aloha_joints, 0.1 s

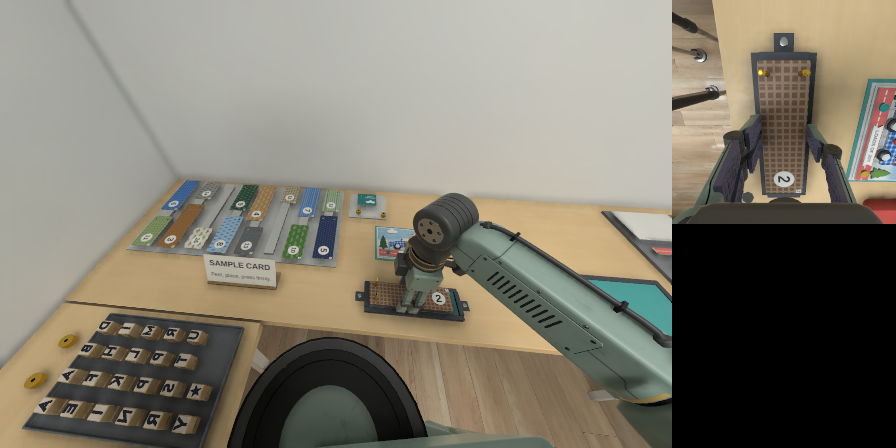R joints 111 95 -79 142 102 -93 -48, 454 -183 841, 0 0 -100, 99 -17 0, 55. Torso joints 605. Base. Head -4 48. Camera 235 -5 1333, 67 -5 -74, -7 -100 0
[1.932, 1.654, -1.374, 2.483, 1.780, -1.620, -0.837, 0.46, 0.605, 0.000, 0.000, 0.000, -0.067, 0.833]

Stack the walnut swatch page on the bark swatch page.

[1.932, 1.647, -1.401, 2.488, 1.753, -1.608, -0.835, 0.40, 0.604, 0.000, 0.000, 0.000, -0.068, 0.833]
